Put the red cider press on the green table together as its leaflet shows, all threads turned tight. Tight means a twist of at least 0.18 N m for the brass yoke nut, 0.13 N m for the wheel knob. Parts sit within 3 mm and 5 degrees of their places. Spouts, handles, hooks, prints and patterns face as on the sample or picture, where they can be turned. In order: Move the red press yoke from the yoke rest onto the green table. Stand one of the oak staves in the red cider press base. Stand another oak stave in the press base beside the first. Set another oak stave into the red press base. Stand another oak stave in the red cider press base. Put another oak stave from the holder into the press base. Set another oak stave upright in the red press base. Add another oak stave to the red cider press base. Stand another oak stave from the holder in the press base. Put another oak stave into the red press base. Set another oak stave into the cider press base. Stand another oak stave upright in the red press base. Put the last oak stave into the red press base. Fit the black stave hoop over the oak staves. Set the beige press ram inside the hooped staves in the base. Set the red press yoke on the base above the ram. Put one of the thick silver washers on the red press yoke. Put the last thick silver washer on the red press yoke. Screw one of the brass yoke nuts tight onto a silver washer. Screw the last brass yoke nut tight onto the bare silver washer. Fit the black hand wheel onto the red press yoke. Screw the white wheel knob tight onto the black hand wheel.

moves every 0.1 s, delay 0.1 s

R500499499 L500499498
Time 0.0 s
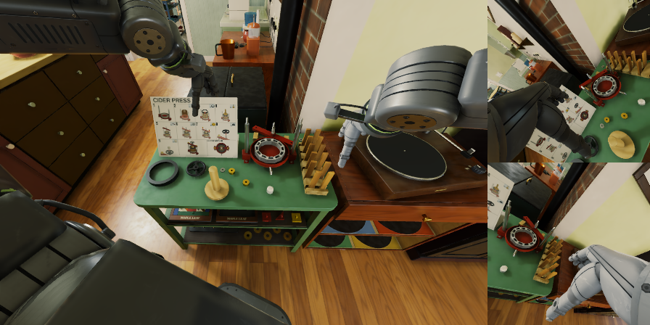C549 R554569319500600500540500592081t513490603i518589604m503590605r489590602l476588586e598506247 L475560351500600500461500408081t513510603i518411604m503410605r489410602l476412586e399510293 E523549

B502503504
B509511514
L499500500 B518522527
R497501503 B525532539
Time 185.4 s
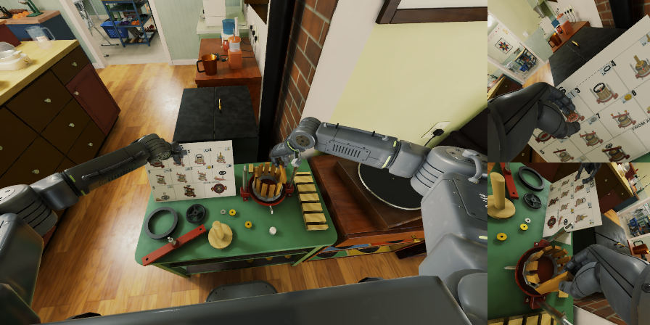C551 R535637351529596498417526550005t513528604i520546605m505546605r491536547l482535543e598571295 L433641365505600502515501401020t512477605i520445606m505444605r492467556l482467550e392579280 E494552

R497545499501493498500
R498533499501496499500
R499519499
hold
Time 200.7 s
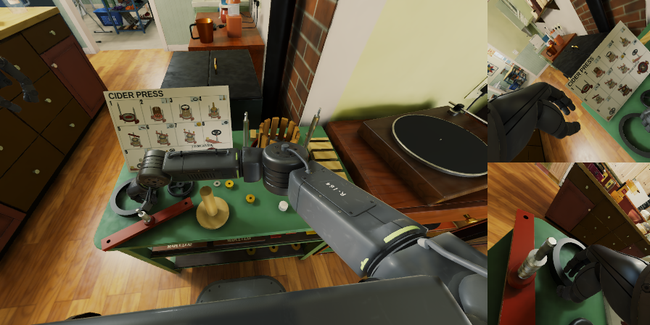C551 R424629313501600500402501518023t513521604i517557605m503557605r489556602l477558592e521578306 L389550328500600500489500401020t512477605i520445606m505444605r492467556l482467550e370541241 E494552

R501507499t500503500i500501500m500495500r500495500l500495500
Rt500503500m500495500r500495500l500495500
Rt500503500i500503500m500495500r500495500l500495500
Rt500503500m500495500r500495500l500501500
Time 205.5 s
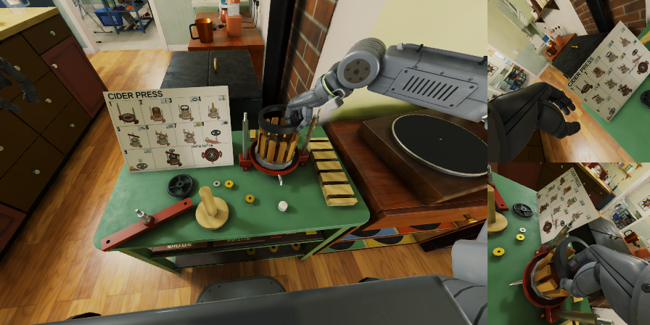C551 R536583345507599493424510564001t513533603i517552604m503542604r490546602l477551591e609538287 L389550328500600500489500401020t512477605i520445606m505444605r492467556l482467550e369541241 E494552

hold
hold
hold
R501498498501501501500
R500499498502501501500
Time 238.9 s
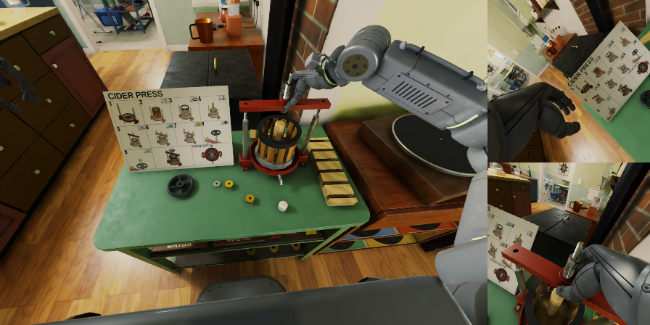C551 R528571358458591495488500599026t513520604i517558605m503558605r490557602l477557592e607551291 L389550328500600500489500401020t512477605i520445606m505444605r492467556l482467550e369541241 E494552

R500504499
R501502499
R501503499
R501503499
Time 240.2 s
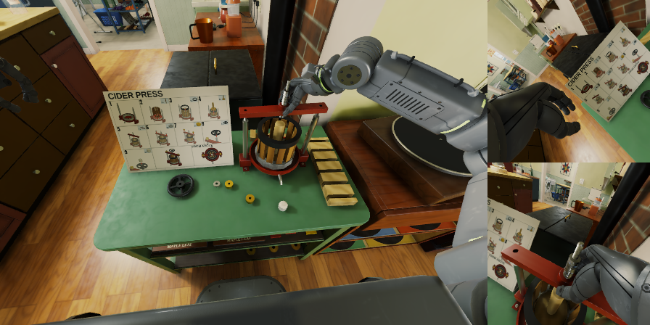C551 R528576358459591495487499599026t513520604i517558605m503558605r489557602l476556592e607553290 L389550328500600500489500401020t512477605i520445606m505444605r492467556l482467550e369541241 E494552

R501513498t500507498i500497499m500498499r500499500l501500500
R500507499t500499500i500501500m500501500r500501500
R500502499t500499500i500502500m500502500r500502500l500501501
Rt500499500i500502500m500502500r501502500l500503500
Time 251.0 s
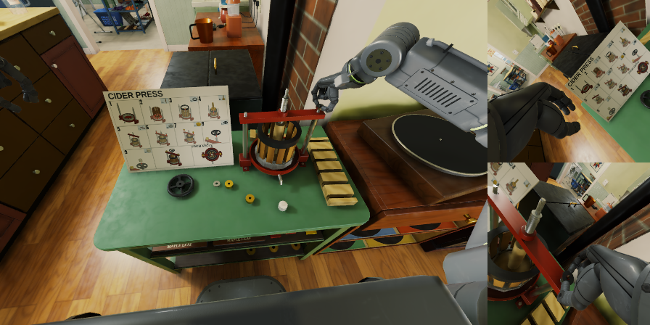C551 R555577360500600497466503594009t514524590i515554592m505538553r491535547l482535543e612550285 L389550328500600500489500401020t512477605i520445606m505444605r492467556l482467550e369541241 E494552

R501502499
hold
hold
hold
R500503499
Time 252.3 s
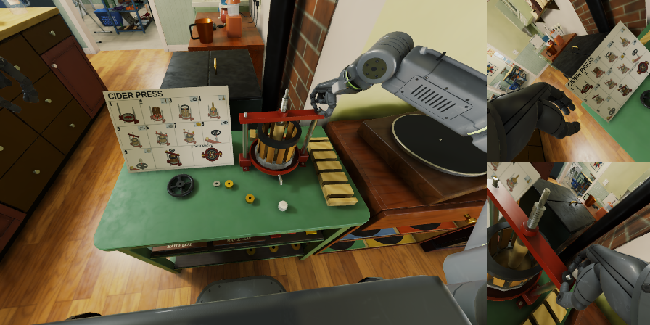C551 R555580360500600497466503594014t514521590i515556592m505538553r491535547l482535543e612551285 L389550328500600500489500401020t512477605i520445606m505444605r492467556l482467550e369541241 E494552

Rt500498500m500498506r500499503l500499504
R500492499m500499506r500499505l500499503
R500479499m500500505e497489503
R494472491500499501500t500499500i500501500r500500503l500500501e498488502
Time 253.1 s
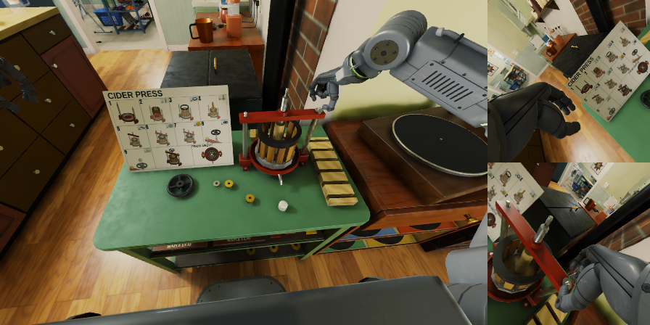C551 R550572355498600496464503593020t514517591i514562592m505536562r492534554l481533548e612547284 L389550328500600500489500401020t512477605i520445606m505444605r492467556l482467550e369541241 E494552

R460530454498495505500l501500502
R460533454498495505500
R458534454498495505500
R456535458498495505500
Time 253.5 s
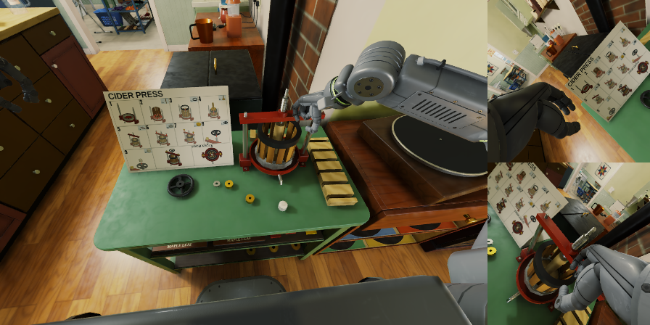C551 R537580341494600495459502591020t514517591i514562592m505536562r492534555l482533549e613548283 L389550328500600500489500401020t512477605i520445606m505444605r492467556l482467550e369541241 E494552

R452536464498495505500
R448536474498495505500
R445536483498496505500
R443535492498496504500e459520538
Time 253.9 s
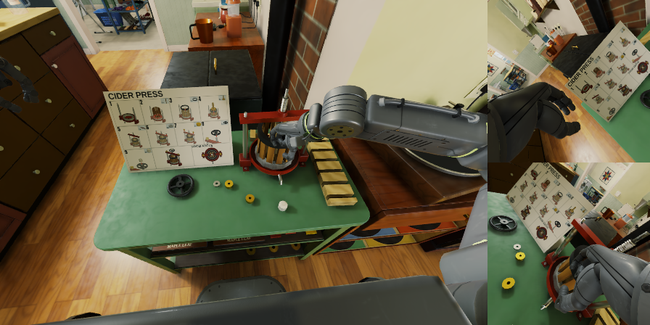C551 R521592329490599493454502589020t514517591i514562592m505536562r492534555l482533550e609553289 L389550328500600500489500401020t512477605i520445606m505444605r492467556l482467550e369541241 E494552

R441534499498496504500e456521537
R440533504499495504500e451526534
R440533506499495505500
R441535507499496505500
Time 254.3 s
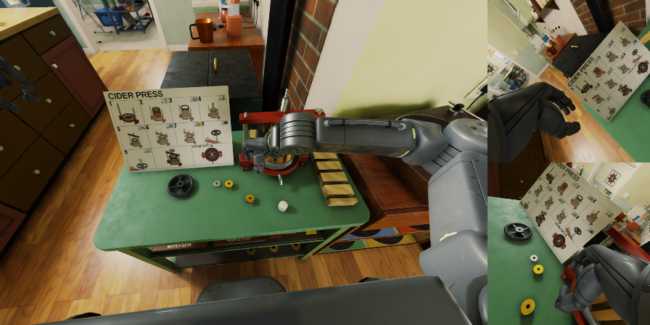C551 R502604328486598490450502587020t514517591i514562592m505536562r492534555l482533550e595560301 L389550328500600500489500401020t512477605i520445606m505444605r492467556l482467550e369541241 E494552

R443538507498496505500
R450540506499496504500
R461541505499496504500
R473538504499497503500
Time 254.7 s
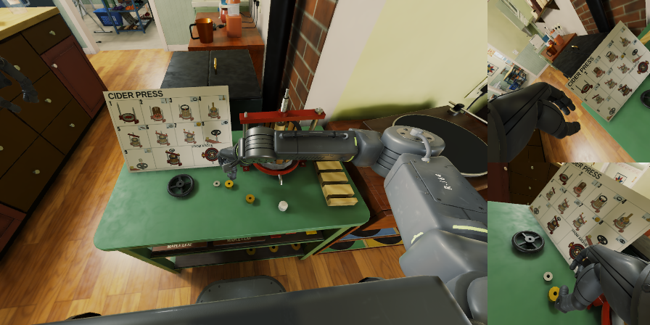C551 R482616331482597486446502584020t514517591i514562592m505536562r492534555l482533550e579570308 L389550328500600500489500401020t512477605i520445606m505444605r492467556l482467550e369541241 E494552

R485532503500498503500
R494523502500499502500
R499513501
hold
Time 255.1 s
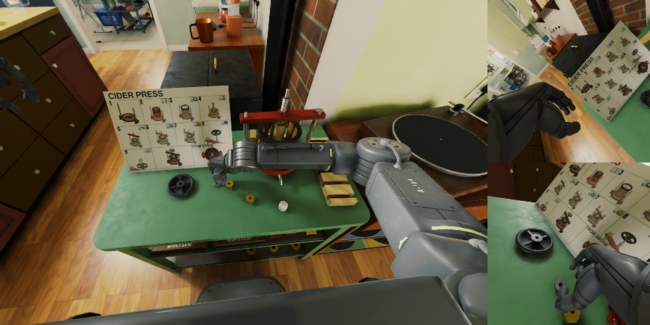C551 R475626332480597485443501582020t514517591i514562592m505536562r492534555l482533550e573578308 L389550328500600500489500401020t512477605i520445606m505444605r492467556l482467550e369541241 E494552

hold
hold
hold
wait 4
R502506499e500500500
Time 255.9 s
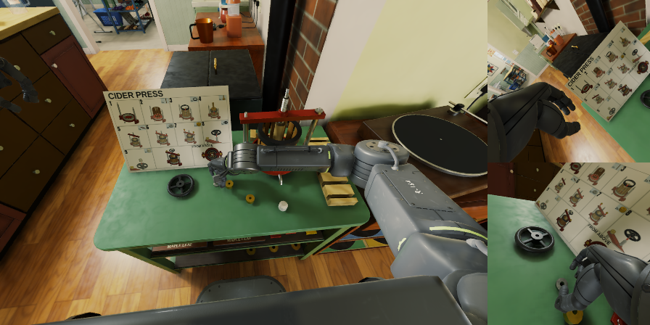C551 R475629332479597485443501582020t514517591i514562592m505536562r492534555l482533550e572578308 L389550328500600500489500401020t512477605i520445606m505444605r492467556l482467550e369541241 E494552

R502513498
R501518498
R501519498t500503500i500497500
R501515499t500505500i500495500
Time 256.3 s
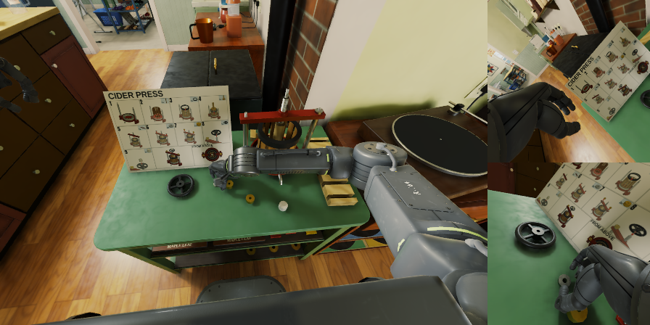C551 R475633332479597485443501582020t514517591i514562592m505536562r492534555l482533550e572580308 L389550328500600500489500401020t512477605i520445606m505444605r492467556l482467550e369541241 E494552

R501510499i501495500
Ri501495500
Ri501495500
Rt500502500i500495500
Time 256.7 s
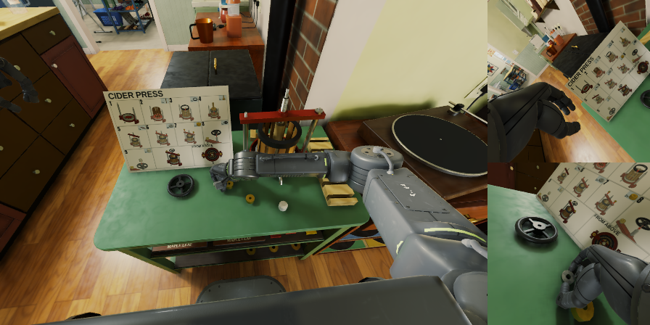C551 R475636332479597485443500582012t514521590i515556592m505536562r492534555l482533550e572582307 L389550328500600500489500401020t512477605i520445606m505444605r492467556l482467550e369541241 E494552

Rt500503500i500495500
Rt500500499i500499500
Rt501502499i501497498m500500499r500500499l500500499
Rt501505498i501495497m500500497r500500497l500500498
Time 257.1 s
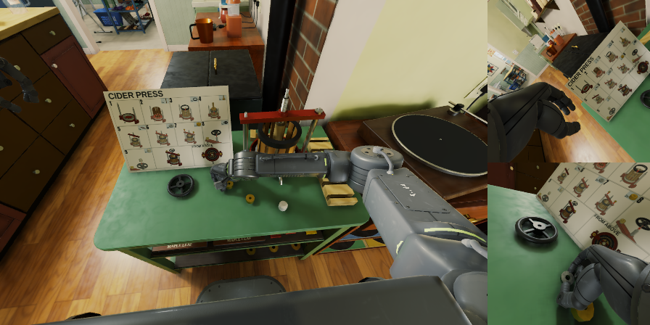C551 R475636332479597485443500582011t514522590i515553592m505536562r492534555l482533550e572582307 L389550328500600500489500401020t512477605i520445606m505444605r492467556l482467550e369541241 E494552

hold
R501497499t500506498i501493497m500500497l501500498
R501491499t499504499i501494498m500500497r500500498l501500498
R501482500t499501499i501496499r500500498
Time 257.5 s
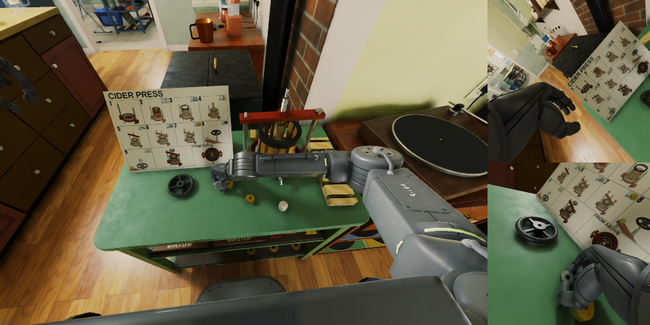C551 R475636332479597485443501582009t515523590i515553591m505536559r492533552l482533547e572582307 L389550328500600500489500401020t512477605i520445606m505444605r492467556l482467550e369541241 E494552

R501472500501501501500m500500497r500500498l500500498
R501461499501502500500m500501498r500501499e502480507
R501449499500504500500r500501499l500501499e502473509
R501439499500505500500
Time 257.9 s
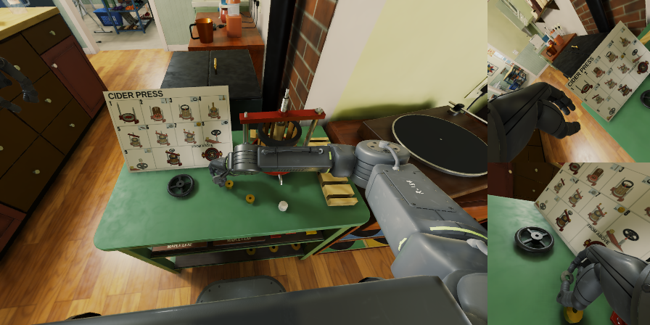C551 R475626332478597486444500583010t514523590i515553592m505537555r492534550l482533545e573578308 L389550328500600500489500401020t512477605i520445606m505444605r492467556l482467550e369541241 E494552

R501433499500506500500t499502499m500500501r500501499
R501431499500506500500i500495498
R502430500500506500500t500504499m500500499l500500499e498464508
R506432504500506500500i501493497r500501498e502455506
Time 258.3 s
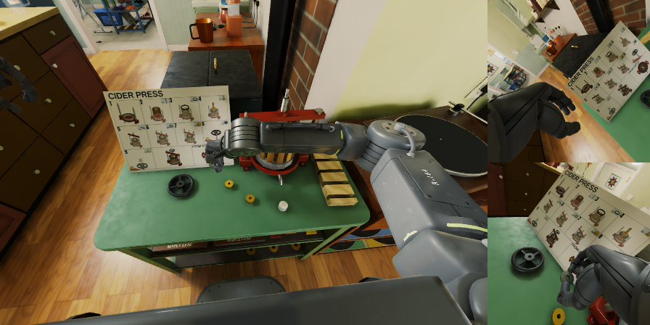C551 R475605332477597487450500587010t514523590i515553592m505537556r492535550l482534545e573568311 L389550328500600500489500401020t512477605i520445606m505444605r492467556l482467550e369541241 E494552

R513434510500506500500t500505498m500500498l500500498e507449503
R522440519500506500500t500506497i501492496m500500498l500501499e514455498 Le500501501
R532449527500506500500r499501499l500501499e522467493
R540459535500506500500
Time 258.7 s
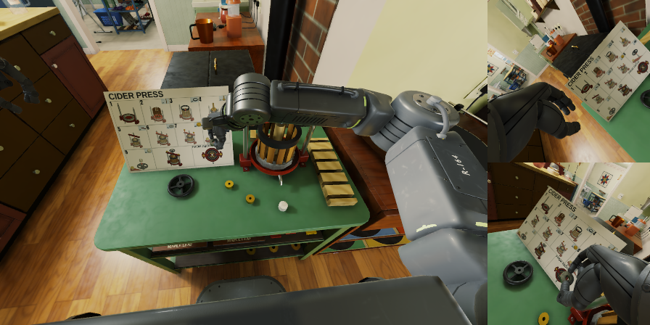C551 R478586335477597489455500589009t514523591i515553592m505537554r492536548l482535543e575553312 L389551328500600500489500401020t512477605i520445606m505444605r492467556l482467550e369541241 E494552

R545469540500507500500
R546478541500506500500
R543485539500506500500
R534494530
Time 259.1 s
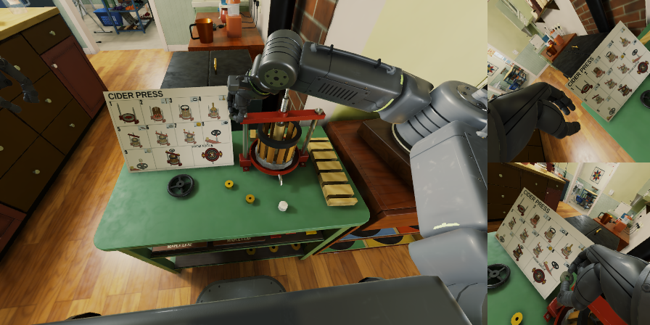C551 R494574349476597490463500593009t514523591i515553592m505537553r491536547l482535543e583548309 L389551328500600500489500401020t512477605i520445606m505444605r492467556l482467550e369541241 E494552

R521503519500503500500
R511509508
R504508502t499503498i501494497
R502505500t499501499i501496499m500500501
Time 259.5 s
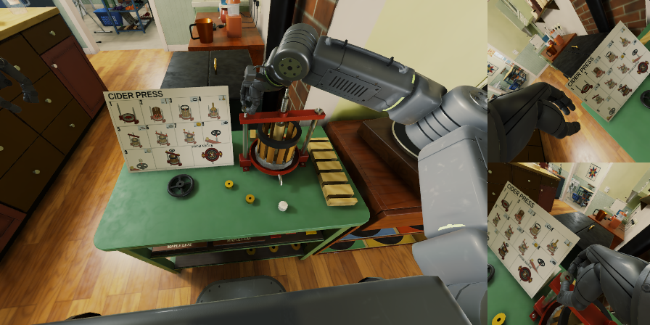C551 R501575355475596491466500594009t514523591i515553592m505537553r491536547l482535543e587549307 L389551328500600500489500401020t512477605i520445606m505444605r492467556l482467550e369541241 E494552

Rm500500502r500499501l501499501
Ri501496498r500499502
Rm500500502l500499502
hold
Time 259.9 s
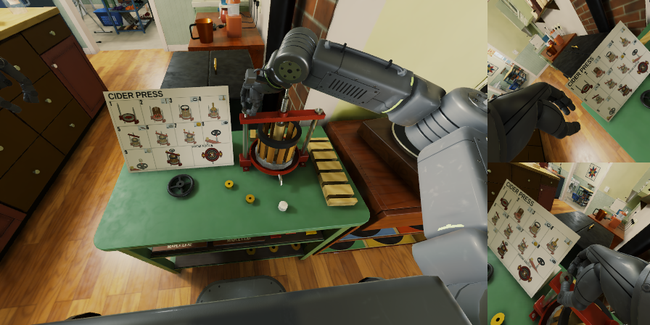C551 R501576356475597491466500594010t514523591i515553592m505537555r491535549l482534544e587549306 L389551328500600500489500401020t512477605i520445606m505444605r492467556l482467550e369541241 E494552

hold
R500500500496500499500
R500501501491500499500
hold
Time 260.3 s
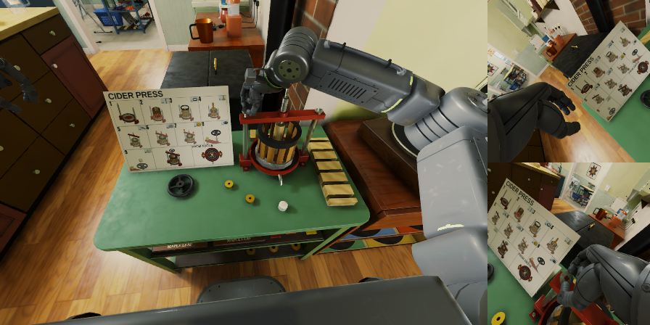C551 R501576356476596489466502594010t514523591i515553592m505537556r491535549l481534545e587549307 L389551328500600500489500401020t512477605i520445606m505444605r492467556l482467550e369541241 E494552

R500500500495500500500
R501501499
R501503499
R501504499
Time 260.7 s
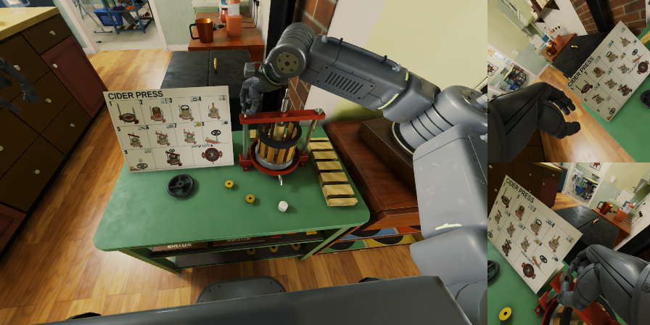C551 R500576356476596483466508594010t514523591i515553592m505537556r491535549l481534545e585549308 L389551328500600500489500401020t512477605i520445606m505444605r492467556l482467550e369541241 E494552

R501504499
hold
hold
hold
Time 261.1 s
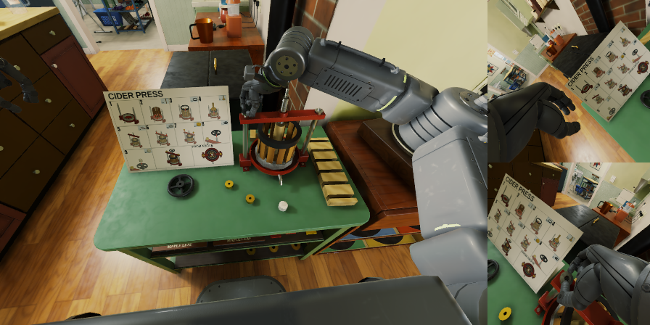C551 R500578356476596483466508594010t514523591i515553592m505537556r491535549l481534545e585550308 L389551328500600500489500401020t512477605i520445606m505444605r492467556l482467550e369541241 E494552

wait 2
R501504499
R501507499i500498499
R501508499t500501500i500499500
R501505499t500499500i500501500
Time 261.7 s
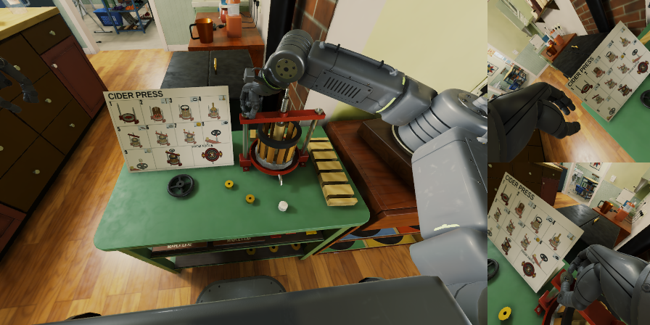C551 R500579356476596483466508594010t514523591i515553592m505537556r491535549l481534545e586550307 L389551328500600500489500401020t512477605i520445606m505444605r492467556l482467550e369541241 E494552

Rt500498500
Rt500497500i500502500
Rt500497500i500503500
Rt499495500i499507500m500500502r500500502l500500501
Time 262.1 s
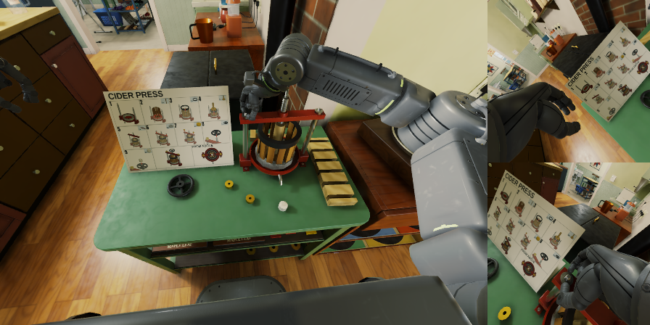C551 R500580356476596483466508594013t514521591i515555592m505537556r491535549l481534545e586551307 L389551328500600500489500401020t512477605i520445606m505444605r492467556l482467550e369541241 E494552

Rt500497500m500499504r500499504
Rt500499500m500500505l500500501
R501496499m500500504r500499503l500500501
R501489499r500499502l501498503
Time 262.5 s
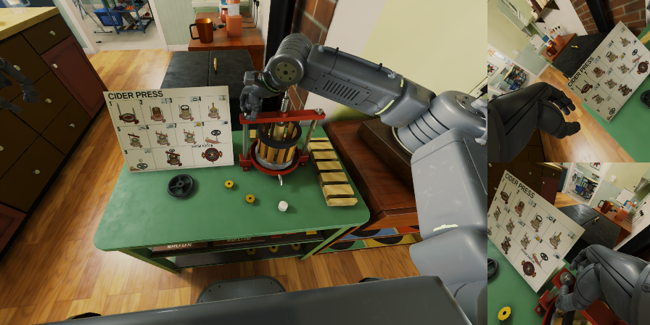C551 R500580356476596483466508594019t513517591i514561592m505537560r491534553l481534546e586551307 L389551328500600500489500401020t512477605i520445606m505444605r492467556l482467550e369541241 E494552

R501484499r500500502e499488500
R501482499m500500501e498483500
R501485499l500500501
hold
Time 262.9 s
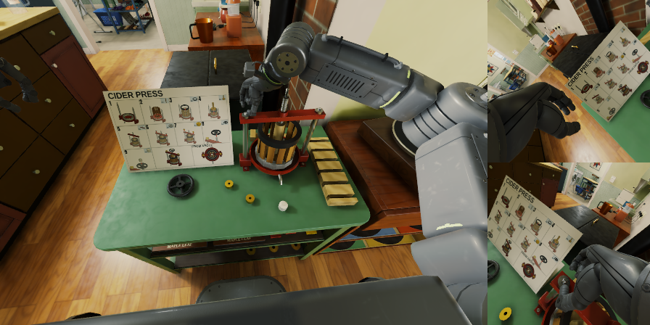C551 R500575356476596483466508594019t513518591i514561592m505537562r491534555l482532549e586547307 L389550328500600500489500401020t512477605i520445606m505444605r492467556l482467550e369541241 E494552

Rl500501501
hold
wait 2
Rt501498503i499503504m500500504r500499501
Rt501491510i500512511m499501518r500497510l501498505
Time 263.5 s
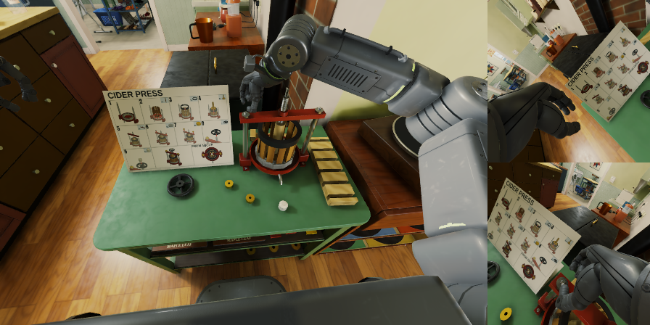C551 R500573356476596483466508594019t513518591i514561592m505537562r491534555l482533550e585545307 L389550328500600500489500401020t512477605i520445606m505444605r492467556l482467550e369541241 E494552

Rt501480513i501522512m498519535r499509534l501500522
Rt501477509i503521508m498546537r498534545l498520538
Rt499481503i504515501m499545524r498555535l493550532
Rt498490500m500535508r499543515l493553514
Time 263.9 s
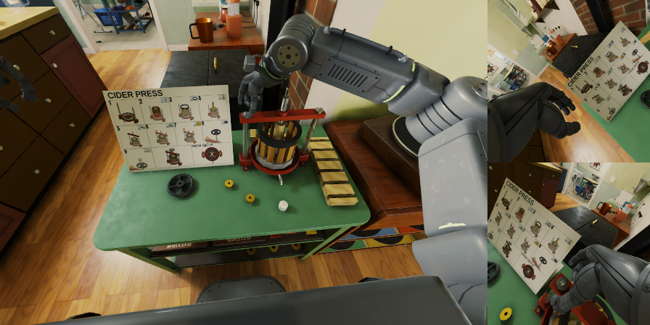C551 R500573356476596483466508594055t515500604i514583605m504553597r491541589l483533573e585545307 L389550328500600500489500401020t512477605i520445606m505444605r492467556l482467550e369541241 E494552

Rt498495499m500516500r500522501l496534499
Rr500511498l500514495
Rm500503500l501505497
hold
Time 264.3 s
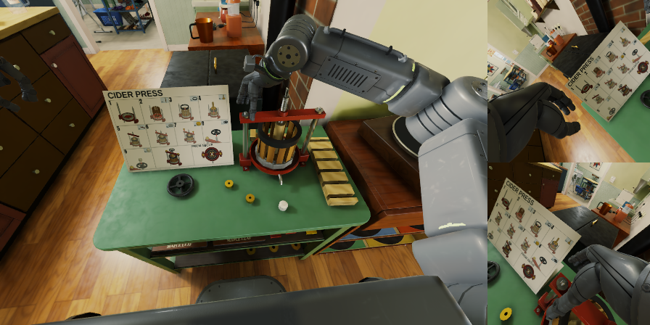C551 R500573356476596483466508594081t513490603i517586605m503588605r489585603l476585587e585545307 L389550328500600500489500401020t512477605i520445606m505444605r492467556l482467550e369541241 E494552

hold
R493505495501497499500t500507501i501499500m500497500r500498500l500497502
R484511491502494498500t500513501i501494500m500491500r500492500l500493503
R475517488503491497500t500515501i500491500m500489500r500489500l500489504
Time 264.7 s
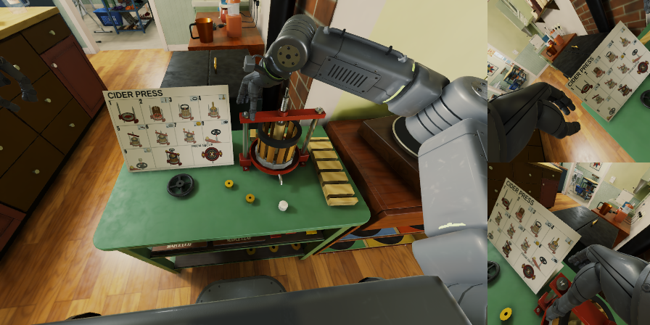C551 R500574356477596483465508593081t513491604i517585606m503589605r489589602l477585588e585545307 L389550328500600500489500401020t512477605i520445606m505444605r492467556l482467550e369541241 E494552

R472519486503490496500t500513500i500493499m500488500r500489500
R472521484503490496500t500512500i500492499m500488500r500489500l500491502
R475521481503490496500t500507500i500490500m500488500r500489500l500493501
R480522478504489497500i500497500m500496500r500494500l500498500
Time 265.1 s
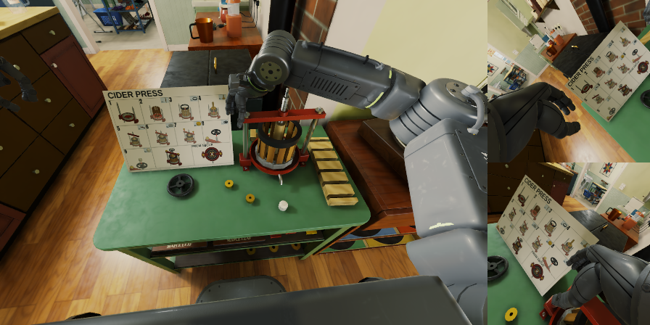C551 R491580352482597484456507590054t513508605i518575605m503575605r489576603l477573592e580547310 L389550328500600500489500401020t512477605i520445606m505444605r492467556l482467550e369541241 E494552

R485522474504489497500t500508500i500499500r500496500l500499500
R491522471504489497500t500501500i500498500m500498500l500499500
R496522469504489497500t500502500i500495500m500495500r500496500l500497500e503506500
R501524470503489497500
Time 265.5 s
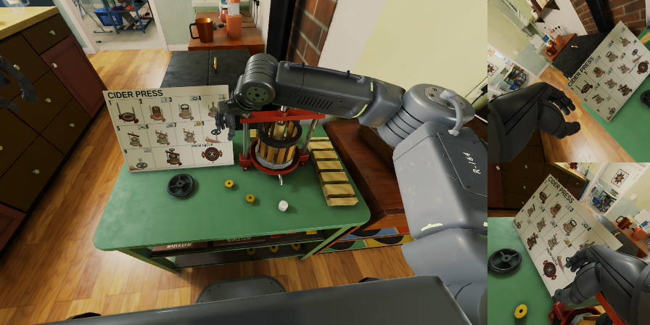C551 R485587344488598486446505584042t513515605i518570605m503570605r489569603l477569592e577550311 L389550328500600500489500401020t512477605i520445606m505444605r492467556l482467550e369541241 E494552

R503526471503489498500t500503500i500499500m500500499
R504529475504490498500t500508499i500498499m500499499
R503531479504490498500t500499500i500499500m500499500
R503534484504490498500t500497500
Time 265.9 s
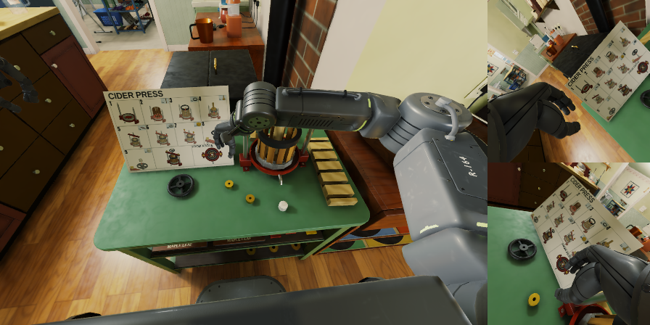C551 R486597335493599489436504577036t513517604i518566605m503566605r489566603l477567592e579554311 L389550328500600500489500401020t512477605i520445606m505444605r492467556l482467550e369541241 E494552

R502536488504489498500
R502537492504489498500
R502538495504489498500
R501537497504490498500e499516498
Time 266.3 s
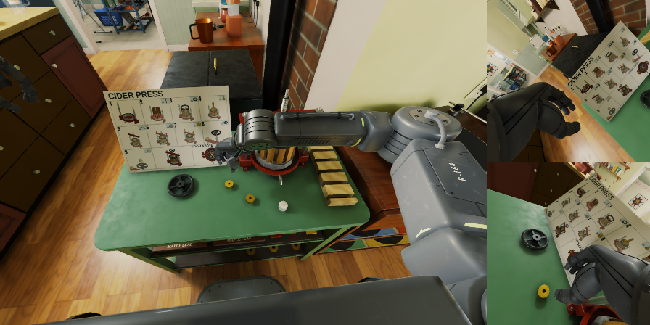C551 R486608331497600493427502568038t513514604i518565605m503565605r489565603l477567592e580560310 L389550328500600500489500401020t512477605i520445606m505444605r492467556l482467550e369541241 E494552

R501536498505490498500e497513499
R501532498504491498500
R501526498504493499500
R501516499
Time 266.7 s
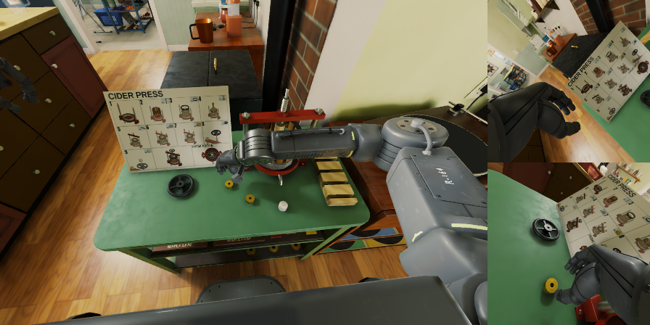C551 R486619331499600498420501561038t513514604i518565605m503565605r489565603l477567592e580565309 L389551328500600500489500401020t512477605i520445606m505444605r492467556l482467550e369542241 E494552

R501508499501498500500
R501502499
hold
hold
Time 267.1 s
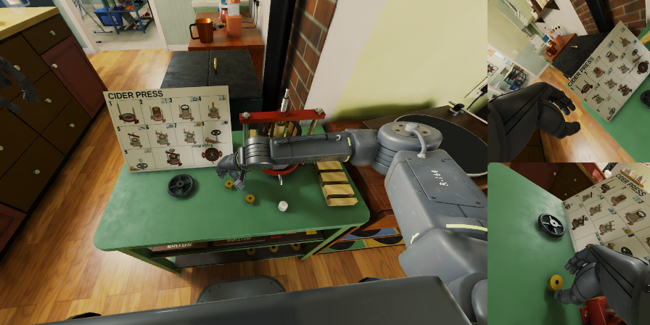C551 R486625331500600500418500557038t513514604i518565606m503565605r489565603l477567592e579567309 L389550328500600500489500401020t512477605i520445606m505444605r492467556l482467550e369541241 E494552

R501506499
R501513499
R501519498
R501519499t500503500i500497500m500497500r500497500l500498500
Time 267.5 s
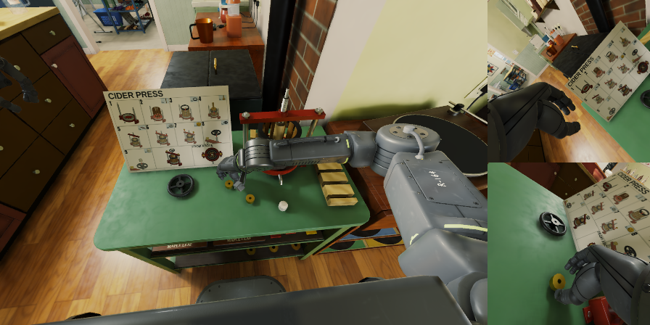C551 R486627330500600500417501556038t513514604i518565606m503565605r489565603l477567592e579568309 L389550328500600500489500401020t512477605i520445606m505444605r492467556l482467550e369541241 E494552

R501514499t500508500i500491500m500492500r500491500l500493500
R501508499t500507500i500492500m500493500r500493500
R500503499501499501500t500506499i500497499m500499499r500494500l500493500
Rt500510498i500495499m500498499r500495500l500494500
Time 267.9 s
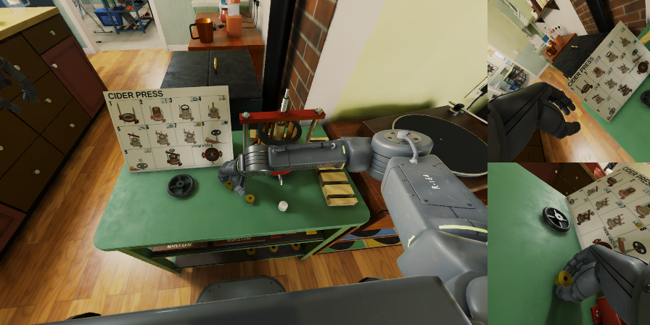C551 R486632330500600500417500556025t513520605i518558606m503558605r489558603l477561592e579571308 L389550328500600500489500401020t512477605i520445606m505444605r492467556l482467550e369541241 E494552

Rt501513497i500494498m500497499
R501500499500500500500i500493498
Ri499491498m500497500r500498500l500498500
hold
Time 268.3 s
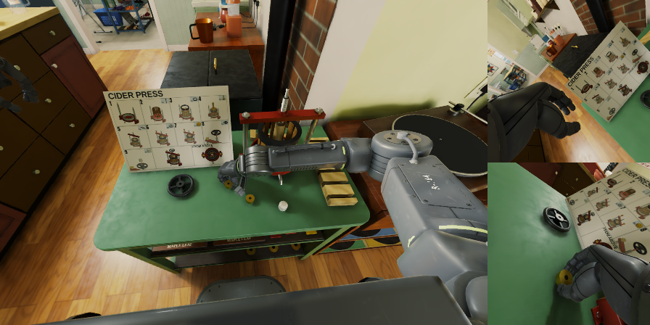C551 R486632330500600500417500556022t512523604i518558605m503557605r489554603l477556592e579572308 L389550328500600500489500401020t512477605i520445606m505444605r492467556l482467550e369541241 E494552

R501493499
R501480499500499500500t502511497i500491498m500497499
R501462500500495500500
R501445500500489500500
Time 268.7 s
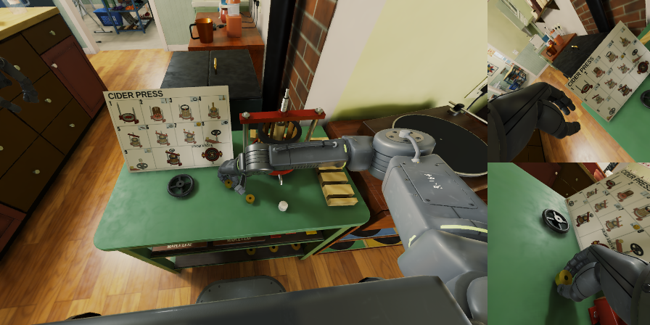C551 R486629330500600500417500555021t513523604i518558605m503556605r489553603l477554592e579571308 L389550328500600500489500401020t512477605i520445606m505444605r492467556l482467550e369541241 E494552

R501434499500485500500e505454505
R501428499500482500500
R502425501500481500500
R504425505500480500500
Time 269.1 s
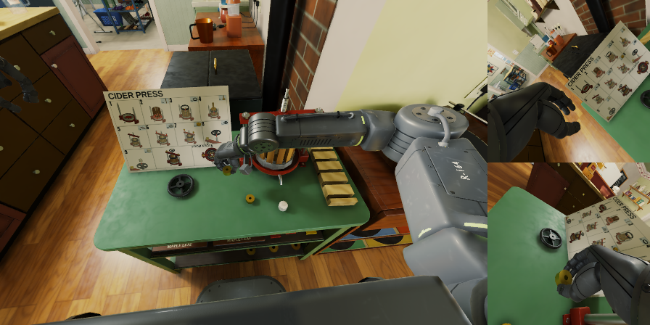C551 R486608330500600500409500541021t513523604i518558605m503556605r489553603l477554592e581558309 L389550328500600500489500401020t512477605i520445606m505444605r492467556l482467550e369541241 E494552

R509427513500480501500
R514432523499480501500
R520439534499480501500
R525447542500480500500
